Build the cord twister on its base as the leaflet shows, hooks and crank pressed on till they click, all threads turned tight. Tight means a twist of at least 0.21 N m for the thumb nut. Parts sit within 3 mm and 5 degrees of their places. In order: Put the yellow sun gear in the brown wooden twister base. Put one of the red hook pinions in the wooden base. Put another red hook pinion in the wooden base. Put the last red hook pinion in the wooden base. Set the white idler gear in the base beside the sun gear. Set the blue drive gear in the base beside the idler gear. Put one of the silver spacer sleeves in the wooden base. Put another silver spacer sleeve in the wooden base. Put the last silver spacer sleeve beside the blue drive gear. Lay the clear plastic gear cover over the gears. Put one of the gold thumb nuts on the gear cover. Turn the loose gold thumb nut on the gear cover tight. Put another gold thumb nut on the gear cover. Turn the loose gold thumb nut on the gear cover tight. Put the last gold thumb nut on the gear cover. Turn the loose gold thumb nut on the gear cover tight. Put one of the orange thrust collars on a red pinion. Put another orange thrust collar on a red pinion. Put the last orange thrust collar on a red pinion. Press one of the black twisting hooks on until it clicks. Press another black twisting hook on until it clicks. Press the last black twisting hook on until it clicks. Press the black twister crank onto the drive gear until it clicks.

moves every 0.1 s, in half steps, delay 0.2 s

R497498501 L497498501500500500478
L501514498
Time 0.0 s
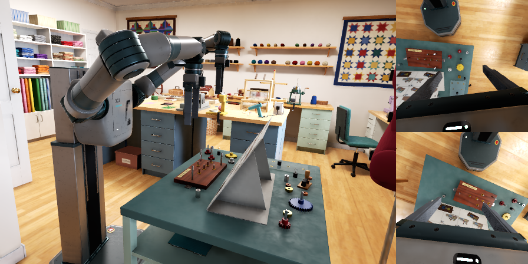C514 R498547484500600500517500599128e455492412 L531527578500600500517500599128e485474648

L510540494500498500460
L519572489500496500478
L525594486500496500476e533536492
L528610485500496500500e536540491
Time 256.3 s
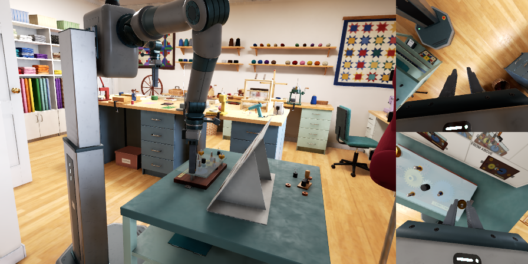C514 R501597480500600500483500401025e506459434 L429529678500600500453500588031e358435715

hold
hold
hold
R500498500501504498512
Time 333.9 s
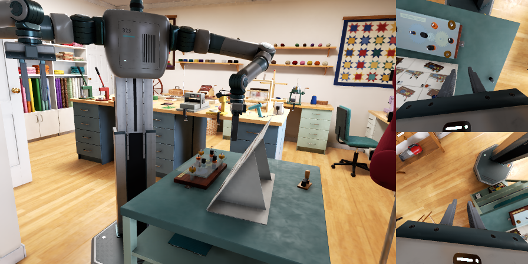C514 R372529453500600500583500555033e290469475 L550578537500600500506500600038e589473603

L586528597
L583530593
L578534586
L561542566
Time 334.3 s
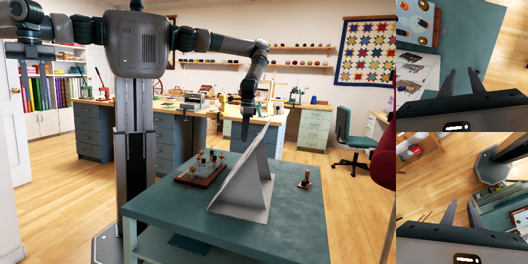C514 R372529453500600500583500555033e290469475 L566583554500600500506500600038e586467621

L543552548
L523556525
L512554513
L502536505
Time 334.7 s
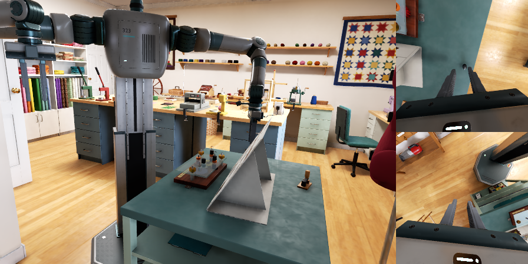C514 R372529453500600500583500555033e290469475 L577591567500600500506500600038e583464627

hold
hold
hold
hold
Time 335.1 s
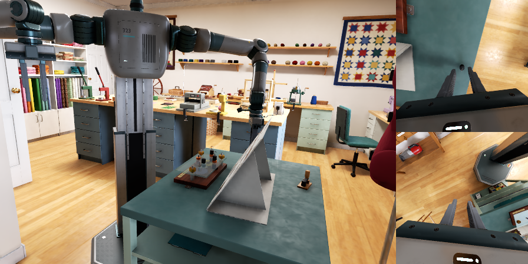C514 R372529452500600500583500555033e290469475 L579598568500600500506500600038e585467624

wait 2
L498498499
hold
L498498499
hold
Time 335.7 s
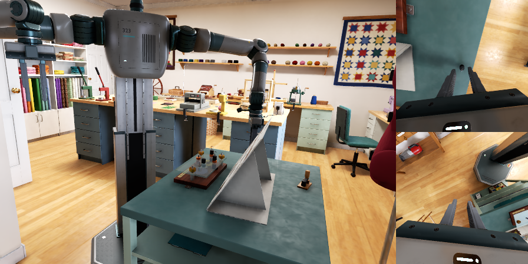C514 R372529453500600500583500555033e290469475 L579598568500600500506500600038e585467624

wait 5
L497516501
L498532504
L498546504
L498548504
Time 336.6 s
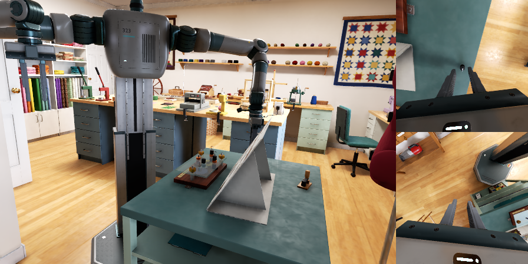C514 R372529453500600500583500555033e290469475 L579599568500600500506500600038e585467623

L497542501
L499532502
L499518502
hold
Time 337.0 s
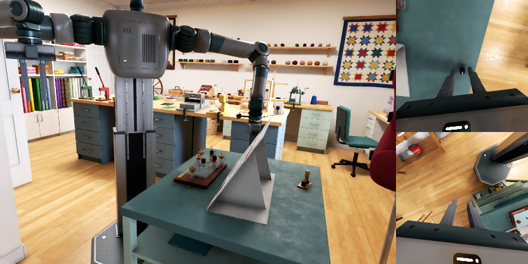C514 R372529453500600500583500555033e290469475 L579607568500600500506500600038e586472618

hold
hold
L497498501500500500462
hold
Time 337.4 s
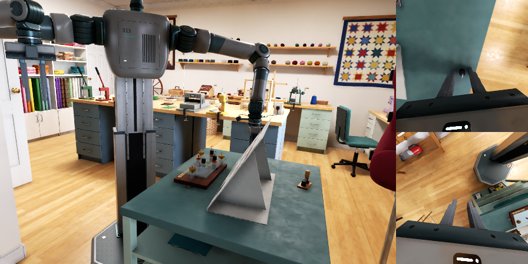C514 R372529453500600500583500555033e290469475 L579610568500600500506500600038e586473617

hold
hold
hold
hold
L491476496
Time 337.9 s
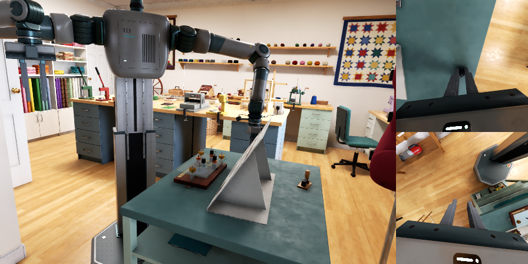C514 R372529453500600500583500555033e290469475 L579610568500600500506500600016e586473617

L481454488
L458440472
L436440459
L414442444
L403446434e511512461
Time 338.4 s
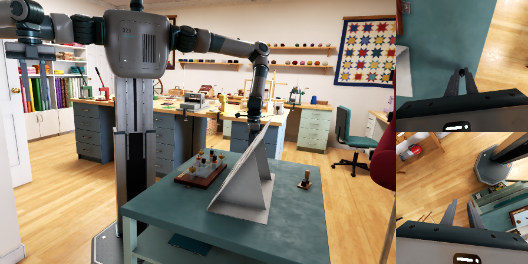C514 R372529453500600500583500555033e290469475 L576604566500600500506500600016e586471619

L396448430e514514445
L397448429
L396448430
L395450432
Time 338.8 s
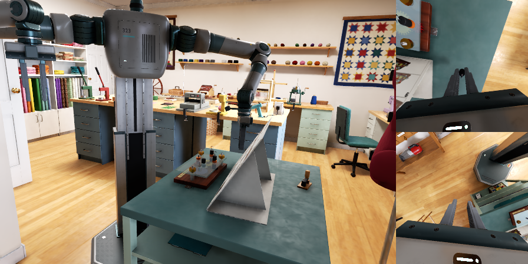C514 R372529453500600500583500555033e290469475 L560594555500600500506500600016e587472613

L394450431
L394452429e504532384
L393460429
L394470429
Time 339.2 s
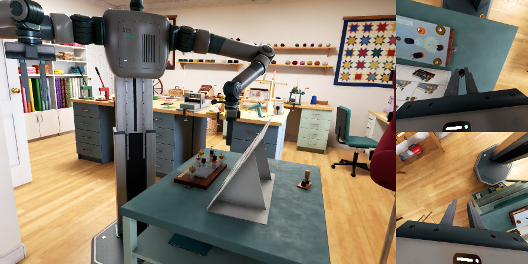C514 R372529453500600500583500555033e290469475 L541585542500600500506500600016e589477599

L396490430
L401508435
L411528442e462556378
L426540452e461552400
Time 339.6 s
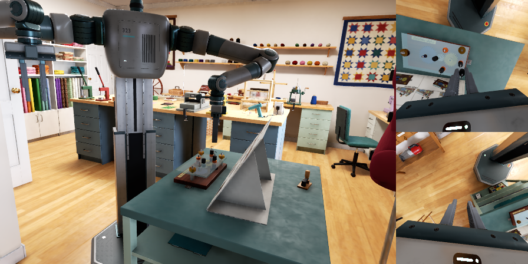C514 R372529452500600500583500555033e290469475 L523580529500600500506500600016e588484576

L445544466e466544429
L462542479
L480528490
hold
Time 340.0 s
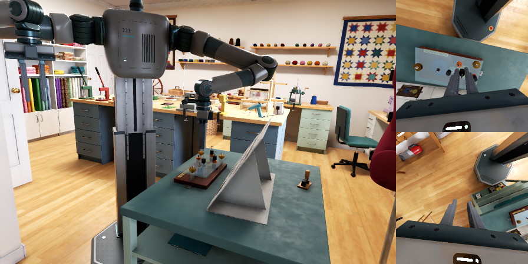C514 R371529452500600500583500555033e290469475 L509586519500600501506499600016e581494556

hold
hold
hold
hold
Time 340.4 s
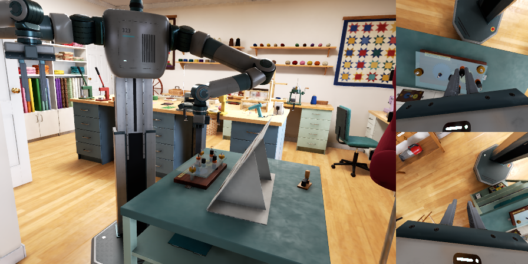C514 R371529453500600500583500555033e290469475 L506590518500600500506500600016e579497554

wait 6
L503502504
L503506504
L502508505
L500508504
L501510503
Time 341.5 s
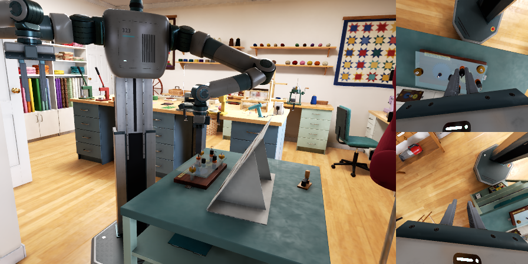C514 R371529452500600500583500555033e290469475 L507590518500600500506500600016e579497554

L499510502
L500508500
L501506503
hold
